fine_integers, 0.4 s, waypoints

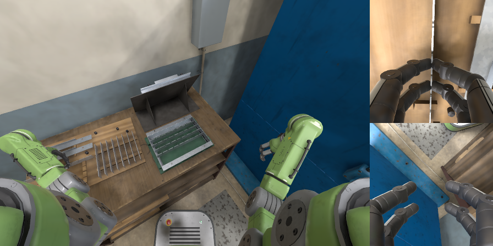R 384 -410 107, 0 0 -100, 22 97 0, 40, tips 18 -28 146, 18 28 147, -18 28 147, -18 -28 147. L 359 628 42, 0 0 -100, 90 44 0, 0, tips 18 6 145, 18 -5 146, -18 -5 145, -18 6 145. Base. Head 0 53. Camera 98 10 765, 60 -1 -80, 0 -100 1
38444,-40959,10727,-3530,-31171,16,3998,1842,-2809,14636,1842,2789,14675,-1842,2789,14675,-1842,-2790,14676,35896,62820,4171,-16535,-26663,-27,0,1838,573,14517,1842,-528,14589,-1842,-538,14531,-1842,571,14529,0,0,0,0,9332

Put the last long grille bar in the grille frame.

38422,-40958,10755,-3509,-31158,-67,4014,1842,-2812,14690,1842,2824,14682,-1842,2824,14682,-1842,-2826,14683,36078,61859,9591,-16533,-26659,-36,0,1834,-2244,12568,1842,3372,11504,-1842,3276,11533,-1842,-3233,11626,-29,14,-1,0,9332
